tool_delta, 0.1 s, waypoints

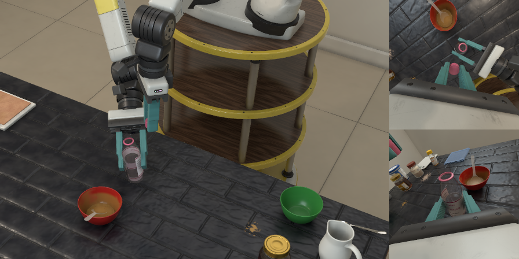R -86 1084 1204, 10 46 -88, -99 14 -4, 44. L -44 950 1208, 0 100 0, -29 0 96, 26. Camera 1164, 4 62 78, 100 -6 0

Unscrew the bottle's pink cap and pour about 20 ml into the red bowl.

R520485521509490540490 L445463491500500498475
